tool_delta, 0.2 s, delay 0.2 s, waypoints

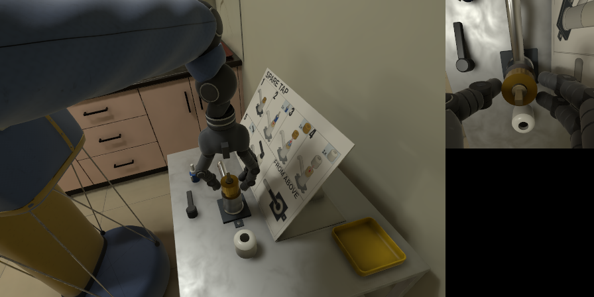R -38 445 409, -1 100 0, 100 1 9, 47, tips 0 -35 177, 15 34 178, -15 34 179. Base. Camera 561, -8 63 77, 99 12 0

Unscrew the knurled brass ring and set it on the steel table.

R500501500500500502496t500503500i500498500m500496499 B500500500
